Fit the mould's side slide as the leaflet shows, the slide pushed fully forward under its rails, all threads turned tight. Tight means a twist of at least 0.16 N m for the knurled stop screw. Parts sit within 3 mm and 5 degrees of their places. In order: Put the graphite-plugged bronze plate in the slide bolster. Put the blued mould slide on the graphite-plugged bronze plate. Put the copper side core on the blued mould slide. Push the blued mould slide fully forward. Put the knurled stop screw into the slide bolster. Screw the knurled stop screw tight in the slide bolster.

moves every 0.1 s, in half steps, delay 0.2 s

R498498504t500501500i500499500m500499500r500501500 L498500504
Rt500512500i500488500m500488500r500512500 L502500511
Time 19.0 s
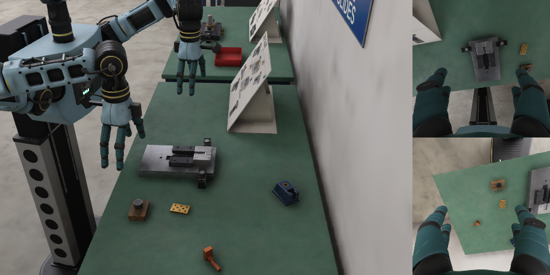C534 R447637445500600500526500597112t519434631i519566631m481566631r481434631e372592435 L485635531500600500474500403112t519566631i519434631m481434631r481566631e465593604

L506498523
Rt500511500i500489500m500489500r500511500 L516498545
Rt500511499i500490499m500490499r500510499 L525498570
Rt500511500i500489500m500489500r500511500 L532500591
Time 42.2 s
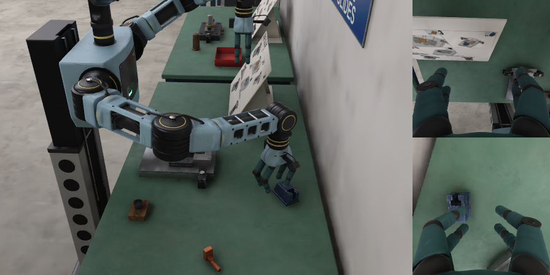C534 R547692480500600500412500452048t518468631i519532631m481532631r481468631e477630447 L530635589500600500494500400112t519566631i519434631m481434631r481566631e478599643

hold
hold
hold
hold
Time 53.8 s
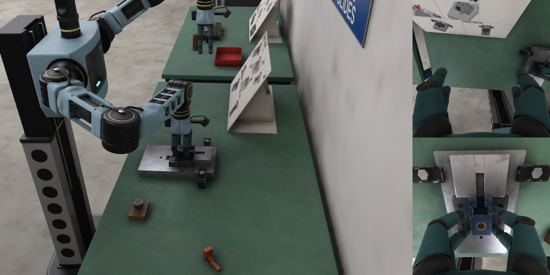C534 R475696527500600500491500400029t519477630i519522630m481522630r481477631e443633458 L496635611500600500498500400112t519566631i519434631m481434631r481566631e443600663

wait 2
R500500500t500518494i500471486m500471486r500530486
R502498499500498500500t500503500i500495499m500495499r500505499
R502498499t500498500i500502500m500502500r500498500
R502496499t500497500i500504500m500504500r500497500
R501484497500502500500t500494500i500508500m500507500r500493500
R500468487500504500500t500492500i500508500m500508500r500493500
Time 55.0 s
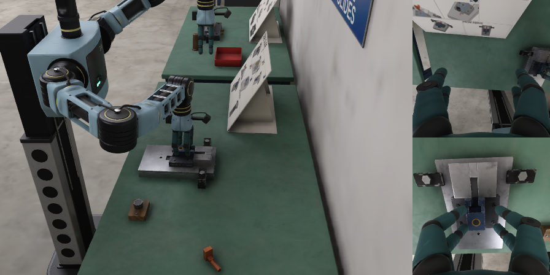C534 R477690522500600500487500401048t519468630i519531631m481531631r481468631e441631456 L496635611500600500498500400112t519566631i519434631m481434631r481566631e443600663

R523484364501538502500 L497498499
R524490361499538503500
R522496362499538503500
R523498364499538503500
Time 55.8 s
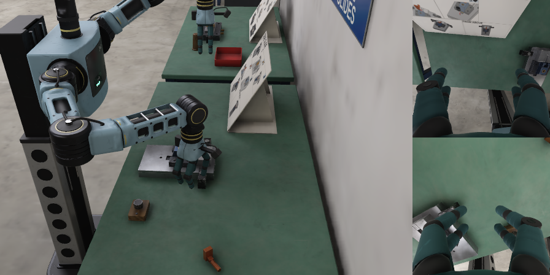C534 R486685475498600502445501416048t518468631i519532631m481532631r481468631e419628441 L496635611500600500498500400112t519566631i519434631m481434631r481566631e443600663

R523508364500536500500e499498498
R523510366498536501500e512496504
R524516372498536501500
R520524384498532501500
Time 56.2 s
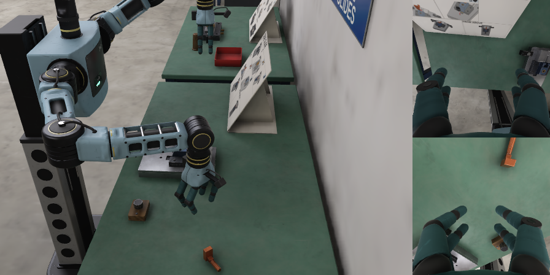C534 R490686450498600504427501431048t518468631i519532631m481532631r481468631e415628439 L496635611500600500498500400112t519566631i519434631m481434631r481566631e443600663

R514530416498524501500
R507532450497514499500
R503522480
hold
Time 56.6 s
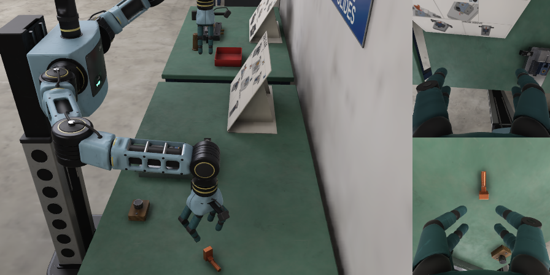C534 R494691431497600505416500446048t518468631i519532631m481532631r481468631e419629441 L496635611500600500498500400112t519566631i519434631m481434631r481566631e443599663

hold
hold
hold
hold
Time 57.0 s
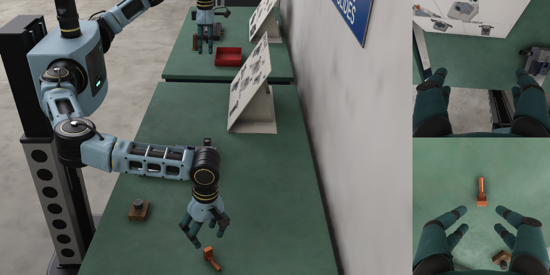C534 R494693429498600504415500447048t518468631i519532631m481532631r481468631e420630441 L496635611500600500498500400112t519566631i519434631m481434631r481566631e443599663

hold
R498498505
hold
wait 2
R495508504500496500500t500505499i500495500m500495500r500505500
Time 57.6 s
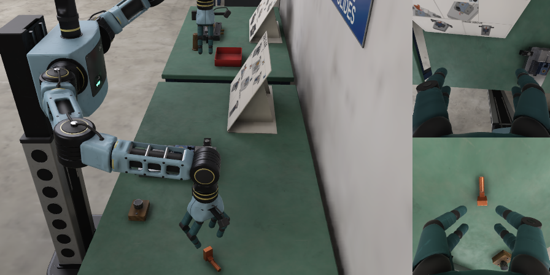C534 R494693430498600504415500447048t518468631i519532631m481532631r481468631e420630441 L496635611500600500498500400112t519566631i519434631m481434631r481566631e443599663

R493522505500494500500t500505499
R493538505500494500500t500505500
R495546504500496500500t500504500i500496500m500496500r500505500
R497540503t500502500i500496500m500496500
R497526503t500512496i500480494m500480494r500520494
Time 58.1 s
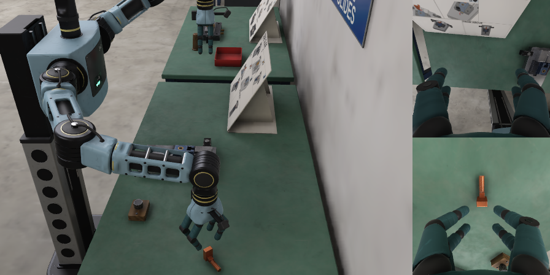C534 R494697430498600504417500445040t519473631i519528631m481528631r481472631e420631441 L496635611500600500498500400112t519566631i519434631m481434631r481566631e443599663

R496512501t500504500i500493499m500494499r500507499
Rt500514496i500480493m500480493r500521492
Rt500495503i500508503m500508503r500492503
Rt500493502i500510503r500490503
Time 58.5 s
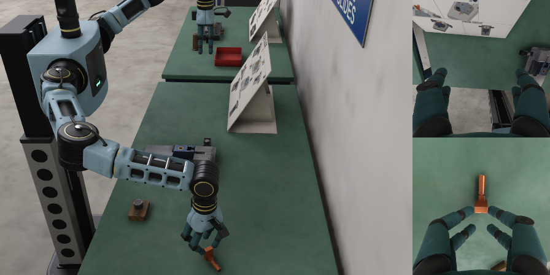C534 R493703430497600504417500444020t519481629i519517629m481516628r481484628e420632442 L496635611500600500498500400112t519566631i519434631m481434631r481566631e443599663

Rt500492502i500512503
Rt500505501i500497502m500499502r500502502
R501498502498506501500t500512500i500488500m500490500r500510500
R503498503498510501500t500512499m500490500r500507500
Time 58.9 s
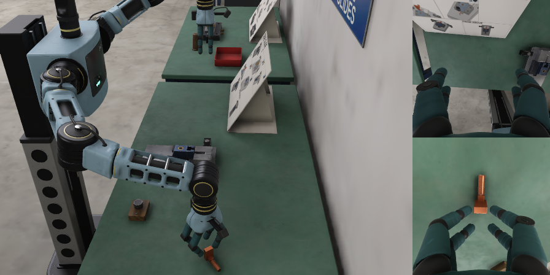C534 R493703430497600504417500444033t518475631i519524631m481521631r481479631e420632442 L496635611500600500498500400112t519566631i519434631m481434631r481566631e443599663

R501498504500510500500t500508497i500486495m500487496r500512496
Rt500518491i500471485m500475486r500526486
R499498503499504498500t500527483i500459470m500465473r500537473
Rt500529482i500458469m500470475r500531475
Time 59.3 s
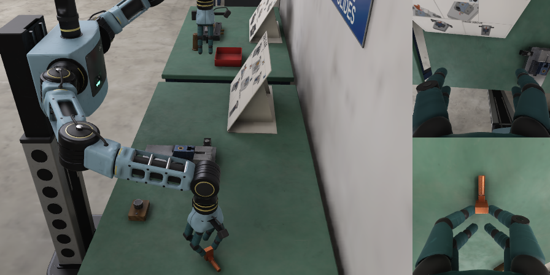C534 R494703430497600504415500448018t518484632i519518632m481512631r481487631e421633442 L496635611500600500498500400112t519566631i519434631m481434631r481566631e443599663

Rt500530482i500456467m500469475r500532474
Rt500529484m500469476r500532475
hold
hold
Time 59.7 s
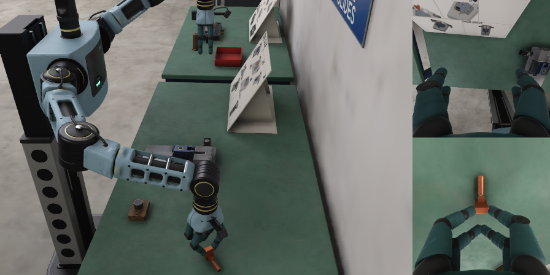C534 R494703430498600504414500449015t518485630i519516631m481504627r481495627e421633442 L496635611500600500498500400112t519566631i519434631m481434631r481566631e443599663

R497486503500498500500
R495476510
R492462531500492500500
R487454558498484501500
R482448590498474501500
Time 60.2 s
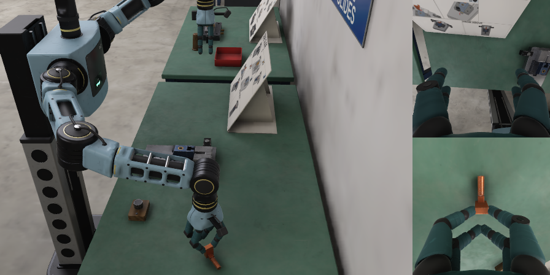C534 R494701431498600504414500448015t518485630i519516631m481505627r481495627e420632442 L496635611500600500498500400112t519566631i519434631m481434631r481566631e443599663

R478450614498468501500
R474454629498464501500
R475458635498462501500
R473462636498462501500e514490503
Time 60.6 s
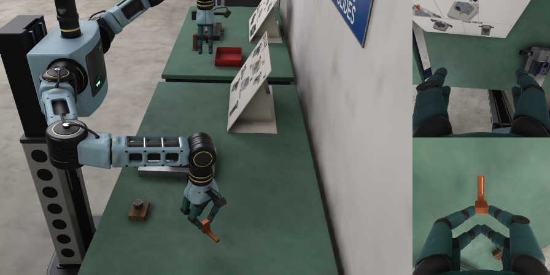C534 R491693447498600502424499435015t518485630i519516631m481505627r481495627e416630440 L496635611500600500498500400112t519566631i519434631m481434631r481566631e443599663

R472466638498462501500e524488508
R472468638499462503500
R472468640501462502500
R472470638500460500500
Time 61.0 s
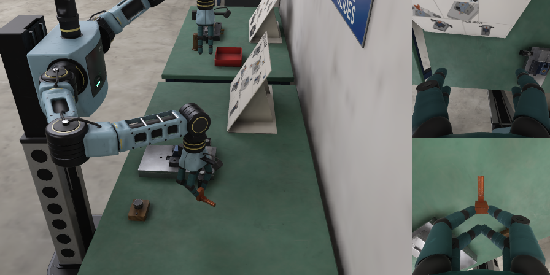C534 R486686471498600499441498419015t518485630i519516631m481505627r481495627e417628440 L496635611500600500498500400112t519566631i519434631m481434631r481566631e443600663

R472472638500460500500
R472476638498460501500
R472480640500462500500
R472486638499462498500e578492557
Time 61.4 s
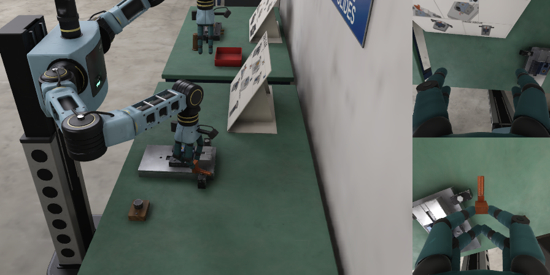C534 R482681495498600497462497408015t518485630i519516631m481505627r481495627e425627444 L496635611500600500498500400112t519566631i519434631m481434631r481566631e443600663

R473494631499464498500e576494564
R476508609499468498500e564498558
R482522579500478500500
R489528545502488499500
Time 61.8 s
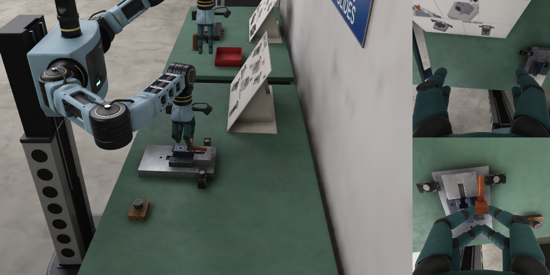C534 R477679519500600495484495401015t518485630i519516631m481505627r481495627e438626453 L496635611500600500498500400112t519566631i519434631m481434631r481566631e443599663

R494524519502494499500
R496514506
Ri500456466
hold
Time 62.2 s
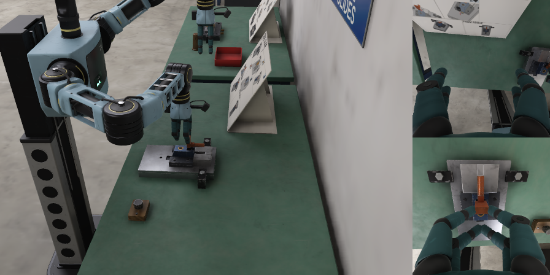C534 R476684527500600495492495400015t518485630i519516631m481505627r481495627e444628460 L496635611500600500498500400112t519566631i519434631m481434631r481566631e443599663

hold
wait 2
R499500496
hold
hold
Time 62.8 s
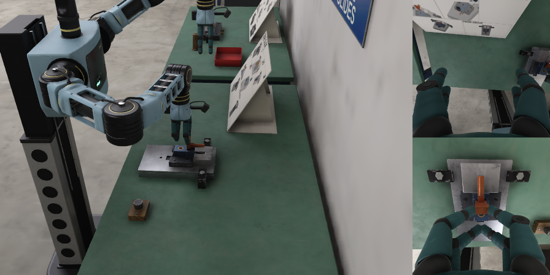C534 R476684527501600496492496400015t518485630i519516631m481505627r481495627e444628460 L496635611500600500498500400112t519566631i519434631m481434631r481566631e443599663

R497498499
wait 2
Rt500528485i500455465
R497502499
R496504499
R496506501
R498504501
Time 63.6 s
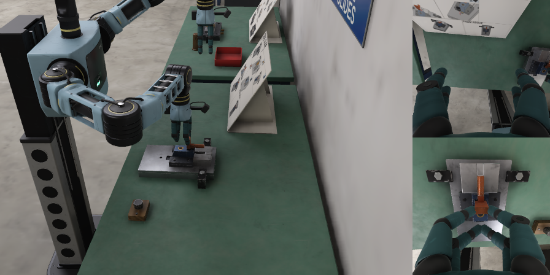C534 R476685527501600496492496400015t518485630i519516631m481505627r481495627e444628459 L496635611500600500498500400112t519566631i519434631m481434631r481566631e443599663

R498504501
R497506499
R497510499
R498512501
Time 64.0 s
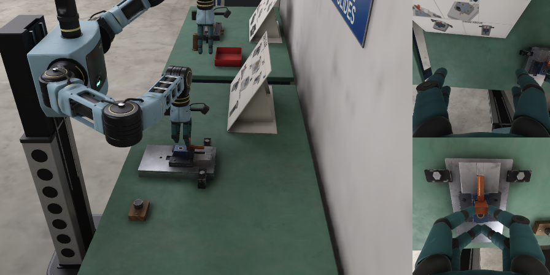C534 R475686527501600496492496400015t518485630i519516631m481505627r481495627e444629459 L496635611500600500498500400112t519566631i519434631m481434631r481566631e443599663

R498512501
R498512501
R497512499
R497512499
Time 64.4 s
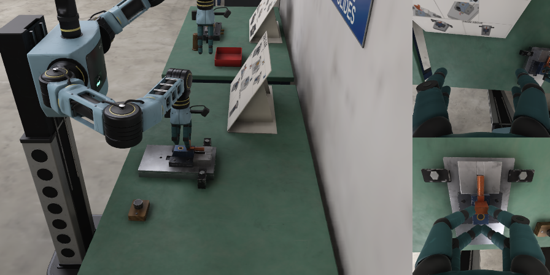C534 R475688527501600496492496400015t518485630i519516631m481505627r481495627e444630459 L496635611500600500498500400112t519566631i519434631m481434631r481566631e443599663

R497512499
R498508501
hold
hold
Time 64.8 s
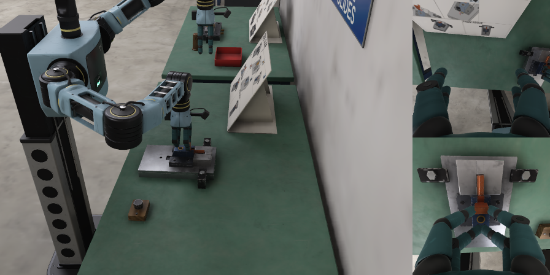C534 R475690527501600496492496400015t518485630i519516631m481505627r481495627e444631459 L496635611500600500498500400112t519566631i519434631m481434631r481566631e443599663

R497500499t500522490i500463476m500475483r500526482
Rt500508497i500486494m500491495r500509495
Rt500499500i500501500m500501500r500499500
Rt500497500i500503500m500503500r500497500
R497488497t500495500i500504500m500505500r500496500
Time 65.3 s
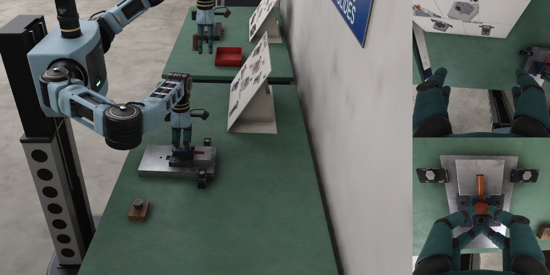C534 R475691527501600496492496400016t518485630i519517631m481505627r481495627e444631459 L496635611500600500498500400112t519566631i519434631m481434631r481566631e443599663

R492474490498498501500t500493501i500504500m500510502r500490502
R479462467500492500500t500494501m500511503r500489503
R465462440500484500500t500497501i500501500m500510503r500490503
R451470413503478501500t500501500m500507502r500493502
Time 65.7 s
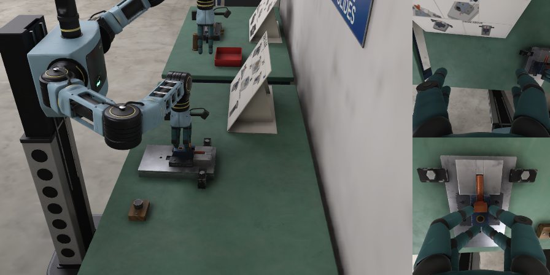C534 R475689526501600495493496400025t518479630i519521632m481510628r481490628e444630459 L496635611500600500498500400112t519566631i519434631m481434631r481566631e443600663

R443482395503474501500
R438492388503472501500m500503501
R437498387501470502500r500498500
R437502387501470504500
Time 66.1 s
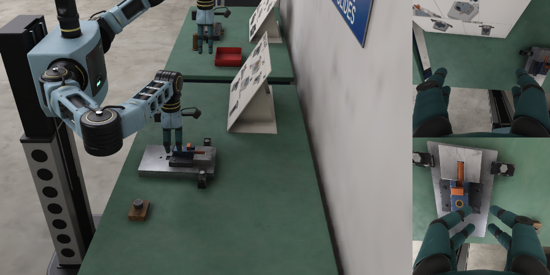C534 R468684513502600497504497400029t518478631i519522632m481520630r481480631e431628447 L496635611500600500498500400112t519566631i519434631m481434631r481566631e443600663

R437506387501470504500
R436510387501470504500
R436514389501472502500
R441522396499474503500e373496502
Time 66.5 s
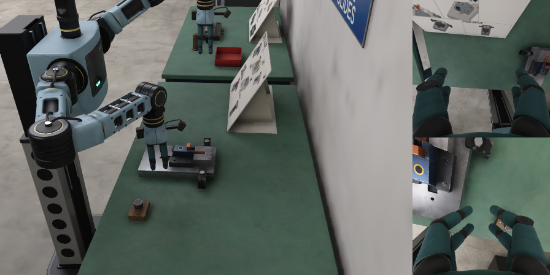C534 R457684493501600499523499403028t518478631i519522632m481522631r481478631e405627437 L496635611500600500498500400112t519566631i519434631m481434631r481566631e443600663

R450528410499476503500e397500510
R465532438499484503500
R479532467500490500500
R491522486
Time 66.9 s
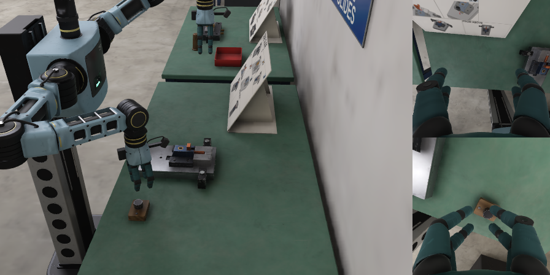C534 R447688474501600500539500408028t518478631i519522632m481522631r481478631e381626436 L495635611500600500498500400112t519566631i519434631m481434631r481566631e443600663

hold
R497502499498500501500
hold
hold
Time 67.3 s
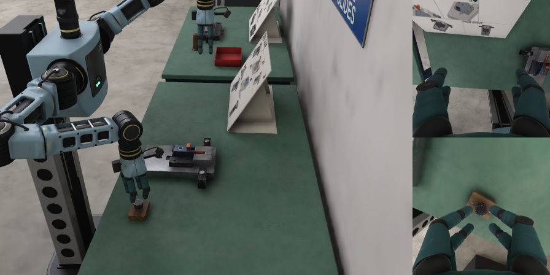C534 R445692469500600500543500410028t518478631i519522632m481522631r481478631e376626437 L496635611500600500498500400112t519566631i519434631m481434631r481566631e443600663

R498510501t500504500i500495499m500495500r500504500
R498524501
R498538501t500504500m500496500r500504500
R496546501t500507498i500488496m500488496r500511497
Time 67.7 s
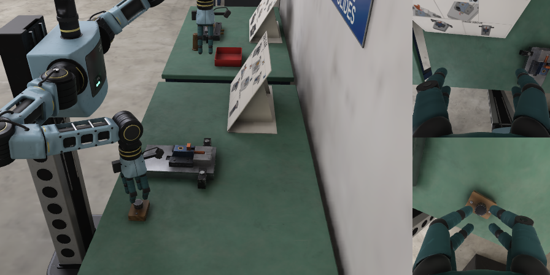C534 R445693469500600500543500410027t518479631i519521631m481521631r481479631e376626437 L496635611500600500498500400112t519566631i519434631m481434631r481566631e443600663

R496540501t501500500i500499500m500498500r500501500
R498528501t500508497i500487495m500487495r500513495
Rt500498502i500504502m500505502r500497502
R498504501
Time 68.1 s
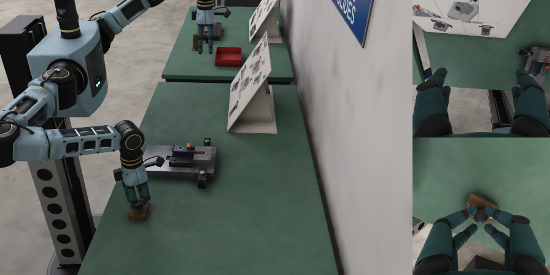C534 R445700469500600500543500410012t518485630i519513629m481512630r481486630e378626437 L496635611500600500498500400112t519566631i519434631m481434631r481566631e443600663

Rt500495502i500508503r500493503
Rt500498500i500504501m500504501r500496501
hold
hold
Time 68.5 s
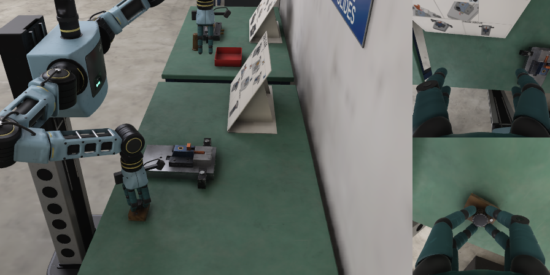C534 R445702469500600500543500410016t519484631i519516631m481515631r481485631e379626437 L496635611500600500498500400112t519566631i519434631m481434631r481566631e443600663

hold
R499498503
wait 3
R499500503t500505500i500495500m500495500r500505500
R499500504
Rt500505500i500495500m500495500r500505500
Rt500505500i500495500m500494500r500506500
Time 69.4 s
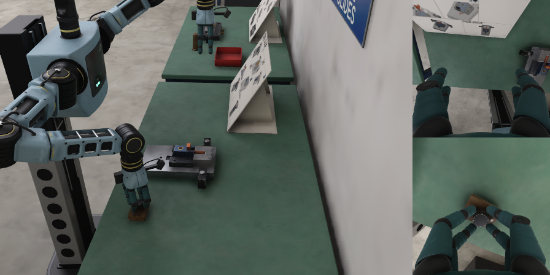C534 R445702469500600500543500410014t519485631i519515631m481515631r481485631e379626437 L496635611500600500498500400112t519566631i519434631m481434631r481566631e443600663

Rt500505500i500495500m500495500r500505500
Rt500505500i500495500m500494500r500506500
Rt500505500i500495500m500494500r500501500
Ri500494500
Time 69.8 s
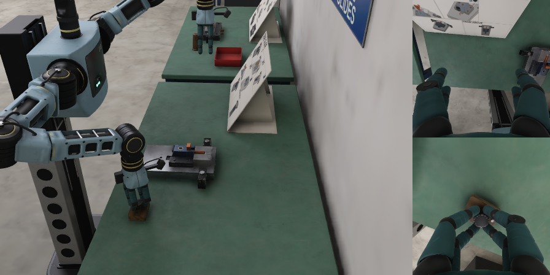C534 R445702469500600500543500410003t519491631i519510631m481510632r481490632e379626436 L496635611500600500498500400112t519566631i519434631m481434631r481566631e443600663

Rt500512494i500482491m500481490r500520490
Rt500523485i500466476m500465475r500536476
Rt500530478i500458463m500458462r500544463
hold
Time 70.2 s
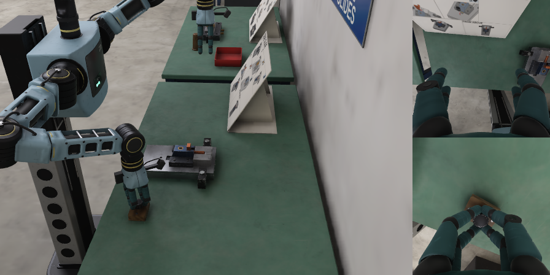C534 R445702469500600500543500410000t519494631i519506631m481505631r481493631e379626436 L496635611500600500498500400112t519566631i519434631m481434631r481566631e443600663

Rt499527481m500460464
Rr500540465
R499488503
R500478506500496500500
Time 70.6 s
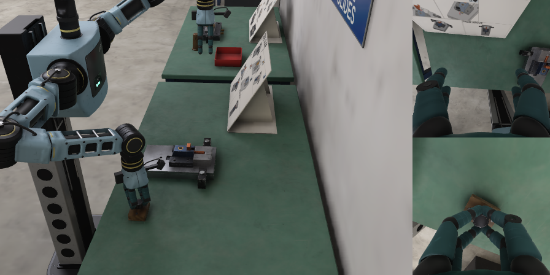C534 R445702469500600500543500410000t520496629i519506631m481505631r481495630e379626436 L496635611500600500498500400112t519566631i519434631m481434631r481566631e443600663

R511466517500480500500
R521462535500462500500
R532462552500440500500
R537466567500426500500
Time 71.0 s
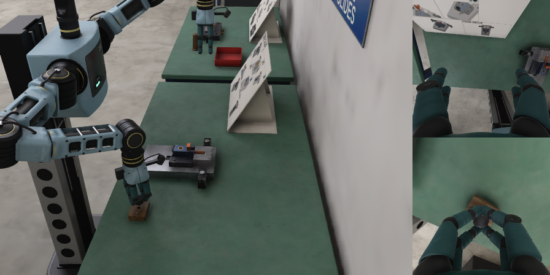C534 R446698471500600500549500413000t520496629i519506631m481505631r481495630e379626436 L496635611500600500498500400112t519566631i519434631m481434631r481566631e443600663

R536472576502416499500
R533476579502412499500
R528480581500412500500
R524484583500412500500e596506512
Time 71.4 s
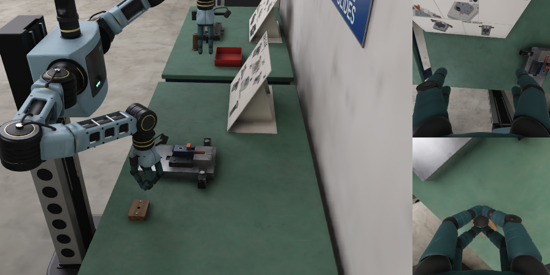C534 R453693483500600500583500444000t520496629i519506631m481505631r481495630e392627435 L496635611500600500498500400112t519566631i519434631m481434631r481566631e443600663

R519486582500412500500e591500516
R516486584502410499500
R509488584502410499500
R506490585502412499500
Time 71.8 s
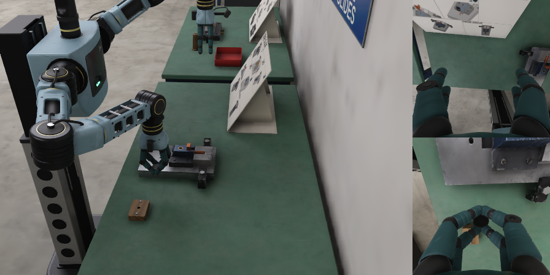C534 R457690498500600499600500496000t520496629i519506631m481505631r481495630e408628437 L496635611500600500498500400112t519566631i519434631m481434631r481566631e443599663

R501494585500412500500
R497498586500412500500
R491504586500414500500e581502552
R487512581503418501500e570504551
